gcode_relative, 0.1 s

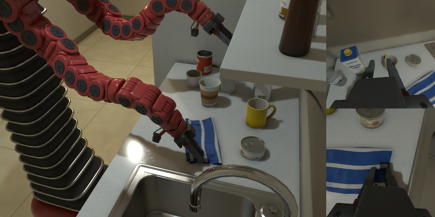R 774 -226 929, 50 17 -85, 24 -97 -5, 26. L 825 97 1199, 80 -10 -59, -13 -99 0, 30. Camera 931 -994 1703, -28 76 -59, 95 32 -4

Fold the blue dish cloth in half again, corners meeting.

T1 G91 G1 X0.1 Y-0.4 Z-1.5
